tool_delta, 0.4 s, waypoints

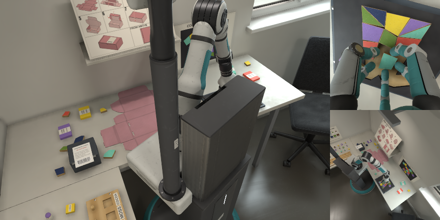R 315 849 998, 23 97 -6, -93 24 27, 45, tips 0 -30 146, 29 -9 147, 18 24 146, -18 25 146, -29 -9 147. Base. Camera 1688, -4 68 73, 100 6 0

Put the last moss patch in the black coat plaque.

R504478506500500500499t500500500i500500500m500500500r500500500l500500500 B500500500
